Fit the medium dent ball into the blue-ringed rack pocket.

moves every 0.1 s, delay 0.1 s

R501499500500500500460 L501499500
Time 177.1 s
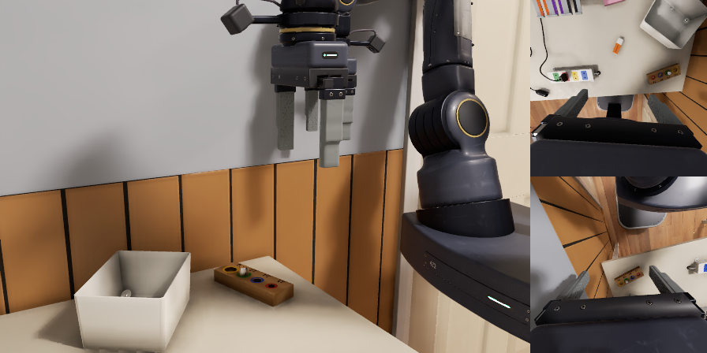C513 R527532464500600500536500407110e589451508 L512528394500600500464500593110e586453372

R496501495500503500460
R487504487501507501460
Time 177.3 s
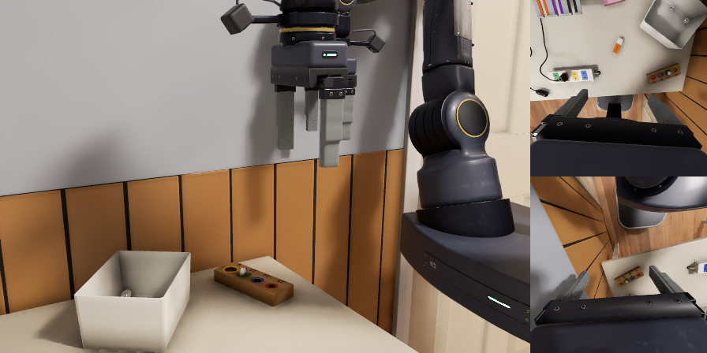C513 R527532463500600500534500406107e588451507 L512528394500600500464500593110e586453372

R476507478501512502460 L501500499
R469509473501516502460
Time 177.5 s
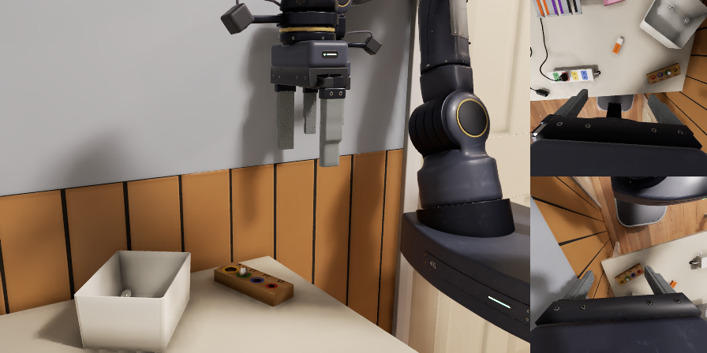C513 R520534458499600501524501403071e581450505 L512528394500600500464500593110e586453372

R465511473501518502460
R464512475501520502460
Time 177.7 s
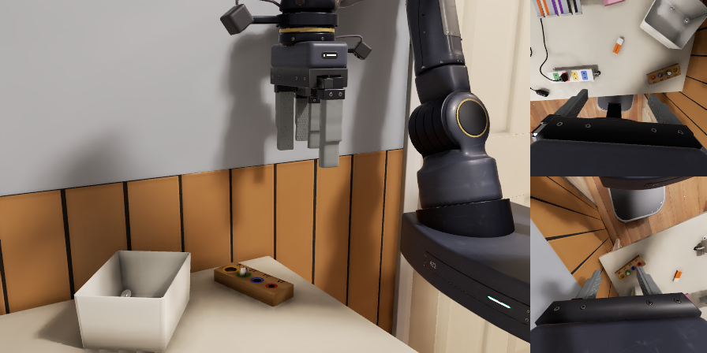C513 R512537452498600502510503401042e571450500 L512529394500600500464500593110e586453372

R464512479501520502460
R465512483501520502465
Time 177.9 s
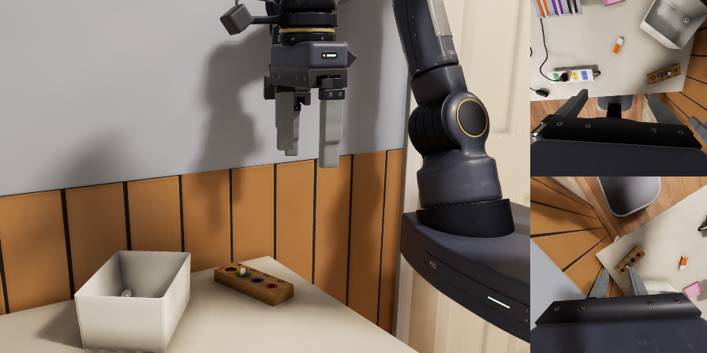C513 R507539449498600503499503400021e562451496 L512528394500600500464500593110e586453372

R465513486501520502500
R467513490501520501500
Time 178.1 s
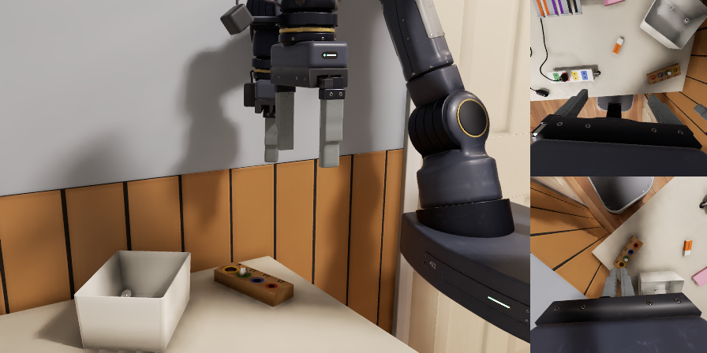C513 R497542445497600505481504402000e554452492 L512528394500600500464500593110e586453372

R467513492500520501500
R469512494500520502500
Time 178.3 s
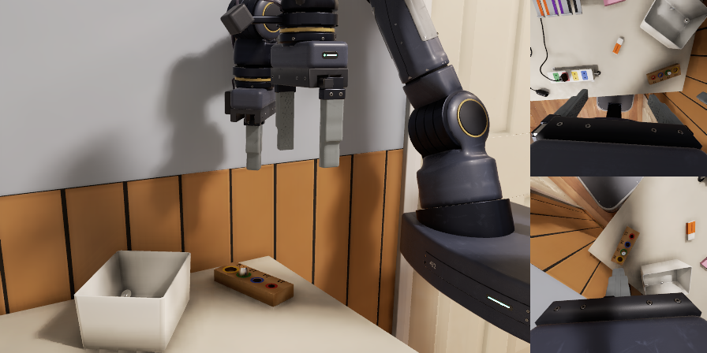C513 R492544444498600505471504404000e548454488 L512528394500600500464500593110e586453372

R470512496499520502500
R472511497499520502500
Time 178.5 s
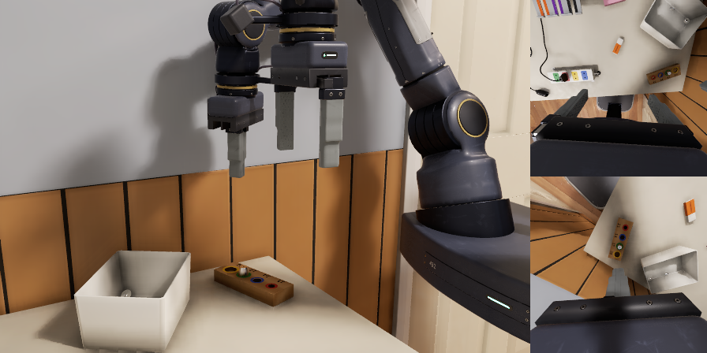C513 R486547443498600505457504410000e543456485 L512528394500600500464500593110e586453372

R473511498499520502500
R474510497499520502500
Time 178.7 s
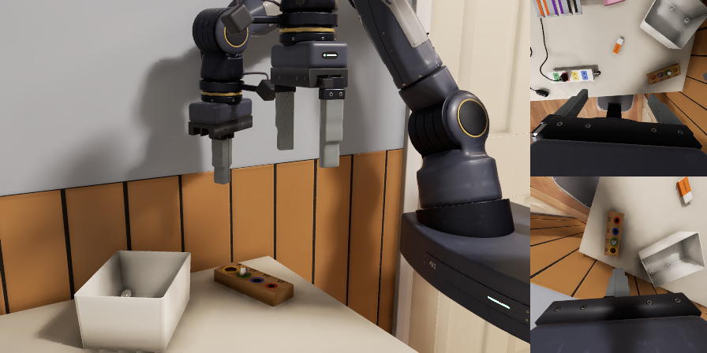C513 R480549443498600505444503417000e539458482 L512528394500600500464500593110e586453372

R475510496499520502500
R477509495499520502500
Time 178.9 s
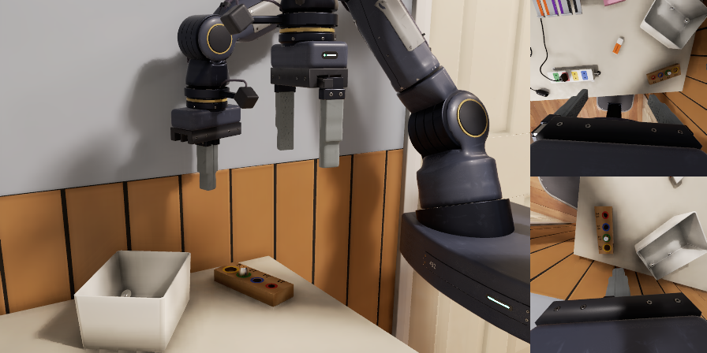C513 R474552442497600505433502426000e536461479 L512528394500600500464500593110e586453372

R478509494499520503500
R480507493499519504500
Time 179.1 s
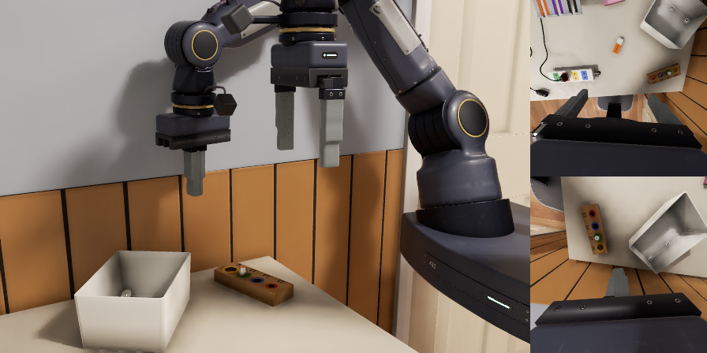C513 R470554441497600504423500436000e532463476 L512528394500600500464500593110e586453372

R482507491500519504500
R482507489500520504500
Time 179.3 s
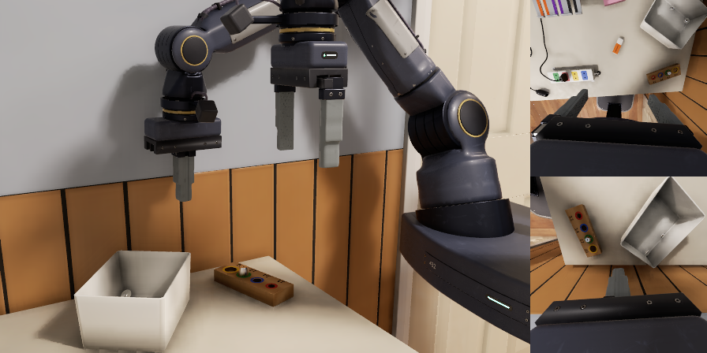C513 R465556438494600505413498451000e530465473 L512528394500600500464500593110e586453372

R483508488500520504500
R484508488500520504500
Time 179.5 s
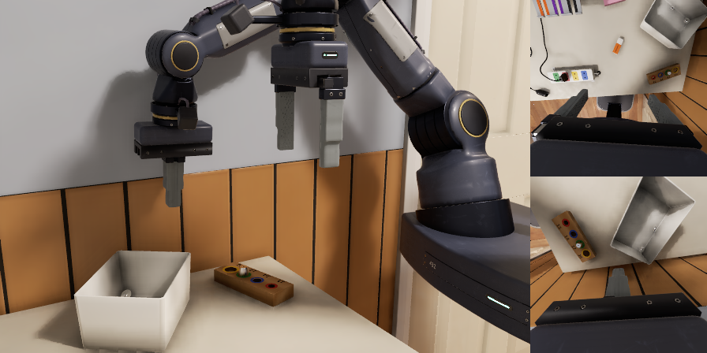C513 R461558436492600506407495464000e528467470 L512528394500600500464500593110e586453372

R485509486500519505500
R484510486501519505500
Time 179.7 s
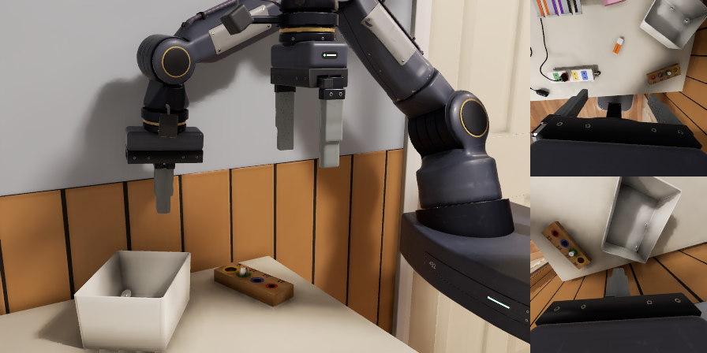C513 R457560433490599507403492477000e526469466 L512528394500600500464500593110e586453372

R485513485501519505500
R485518485501520504500
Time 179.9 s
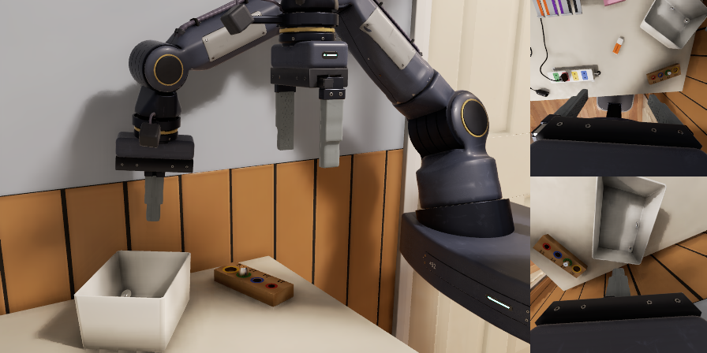C513 R454563430488599510401489491000e524472461 L512528394500600500464500593110e586453372

R487521486501517504500
R489523490501513503500
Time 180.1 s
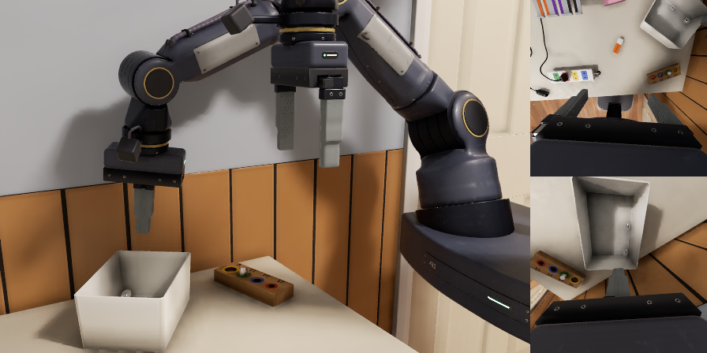C513 R452566428488599512401488500000e522476456 L512528394500600500464500593110e586453372

R493517494501508502500
R498508497
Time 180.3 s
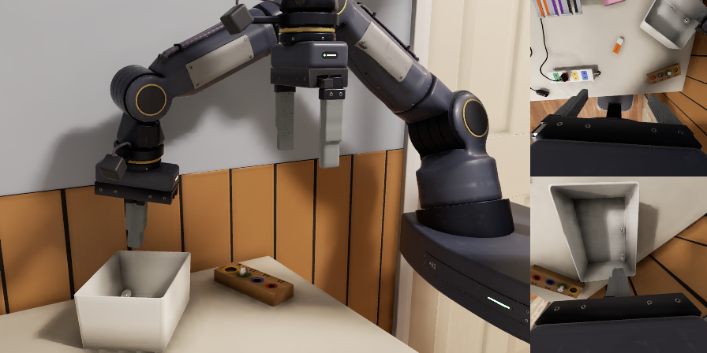C513 R450571426488598513401487507000e520480453 L512528394500600500464500593110e586453372

hold
hold
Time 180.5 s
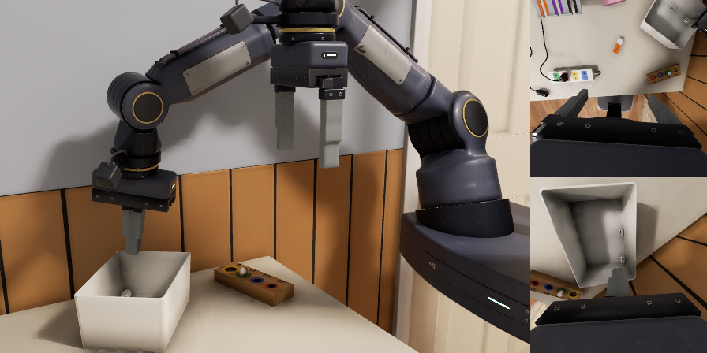C513 R450571426487598513401486507000e520480452 L512528394500600500464500593110e586453372

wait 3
R502498501
hold
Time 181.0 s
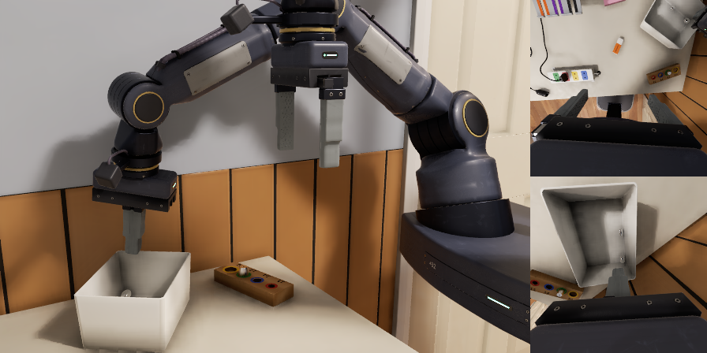C513 R450571426487598513401486507000e520480452 L512528394500600500464500593110e586453372

hold
hold
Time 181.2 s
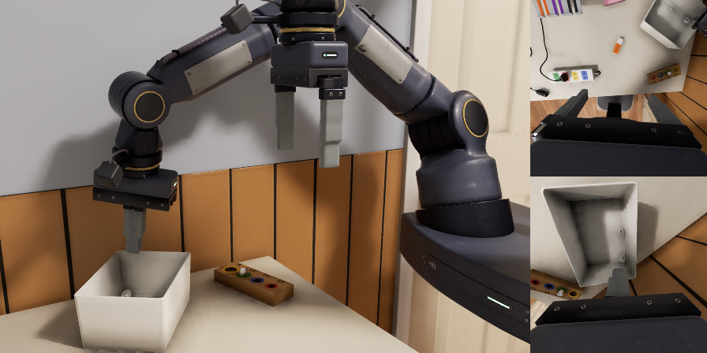C513 R450571426487598513401486507000e520479453 L512528394500600500464500593110e586453372

R497513502
R493527505500501501500
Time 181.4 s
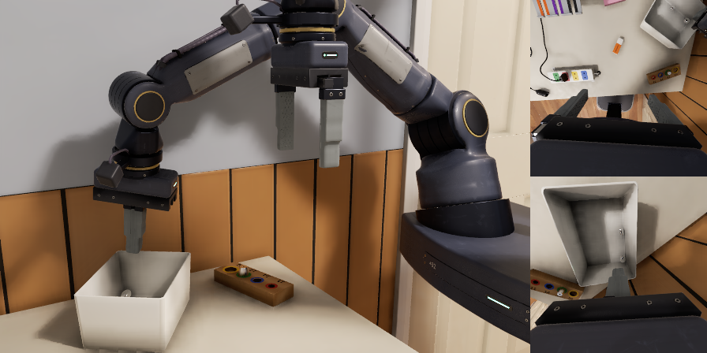C513 R449572426487598513401486507000e519480452 L512528394500600500464500593110e586453372

R491535507e486521501
R491532507
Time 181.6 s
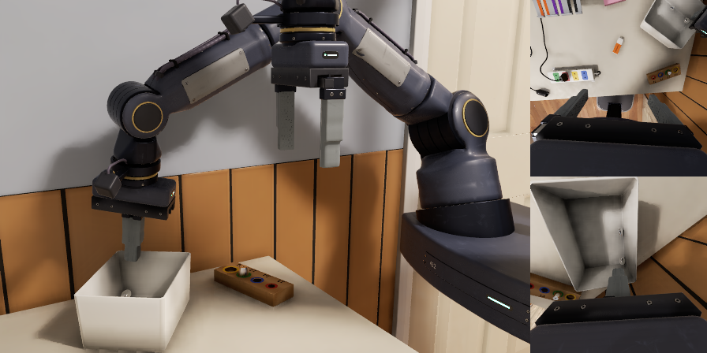C513 R448578428487598514401486508000e517485452 L512528394500600500464500593110e586453372

R493526505499500501500
R496519503
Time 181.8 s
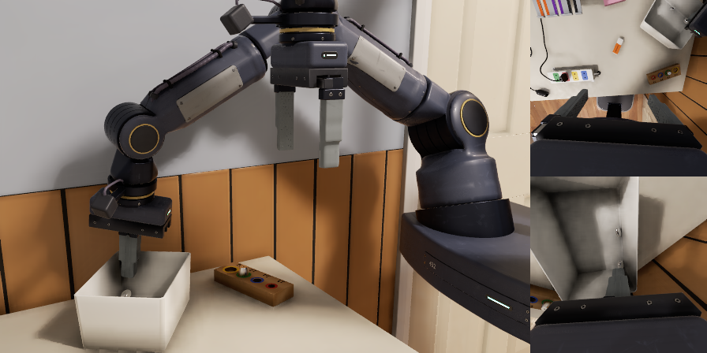C513 R445586429487598513401485508000e514489452 L512529394500600500464500593110e586453372

R499513502500500501500
R500509501
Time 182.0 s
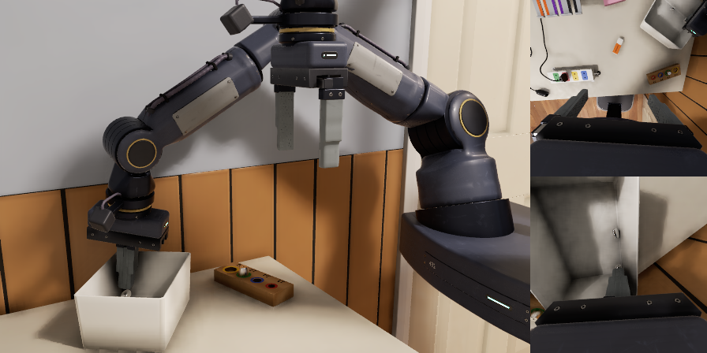C513 R445589430486598513401485508000e513490452 L512528394500600500464500593110e586453372

hold
hold
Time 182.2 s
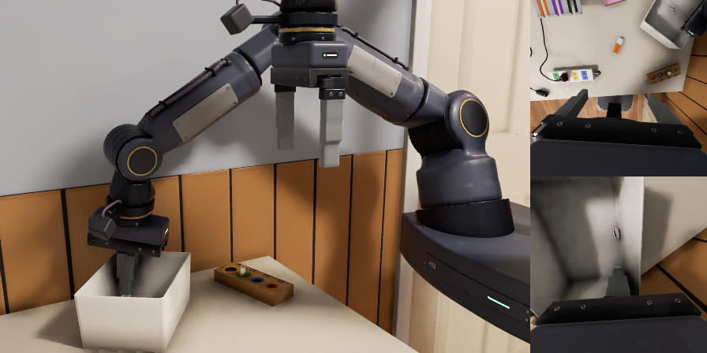C513 R445590429486598513402485508000e513491452 L512528394500600500464500593110e586453372

hold
hold
